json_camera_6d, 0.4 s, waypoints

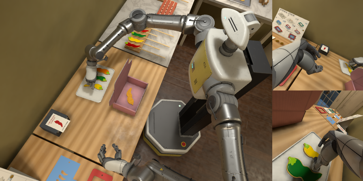R -284 -45 1260, -11 49 86, -8 86 -50, 28, tips 15 20 122, 16 81 124, 7 47 80, -11 44 71. L -132 277 905, -25 -43 87, 97 -16 20, 30, tips 15 -27 134, 25 -74 136, 6 -73 135, -11 -75 131. Base. Camera 1145, 11 -48 -87
{"right": {"position": [-0.284, -0.045, 1.260], "rotation": [0.991, 0.125, 0.052, -0.083, 0.862, -0.500], "gripper": 0.028, "thumb": [0.015, 0.020, 0.122], "index": [0.016, 0.081, 0.124], "middle": [0.007, 0.047, 0.080], "ring": [-0.011, 0.044, 0.071]}, "left": {"position": [-0.132, 0.277, 0.905], "rotation": [-0.048, -0.888, -0.457, 0.966, -0.158, 0.204], "gripper": 0.030, "thumb": [0.015, -0.027, 0.134], "index": [0.025, -0.074, 0.136], "middle": [0.006, -0.073, 0.135], "ring": [-0.011, -0.075, 0.131]}, "base": [0.000, 0.000, 0.000]}

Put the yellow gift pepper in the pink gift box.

{"right": {"position": [-0.286, -0.030, 1.288], "rotation": [0.991, 0.126, 0.053, -0.083, 0.862, -0.500], "gripper": 0.028, "thumb": [0.015, 0.020, 0.122], "index": [0.017, 0.081, 0.124], "middle": [0.007, 0.047, 0.080], "ring": [-0.011, 0.044, 0.071]}, "left": {"position": [-0.133, 0.277, 0.905], "rotation": [-0.049, -0.888, -0.457, 0.966, -0.158, 0.204], "gripper": 0.030, "thumb": [0.015, -0.028, 0.134], "index": [0.025, -0.073, 0.135], "middle": [0.006, -0.073, 0.135], "ring": [-0.011, -0.074, 0.131]}, "base": [0.000, 0.000, 0.000]}
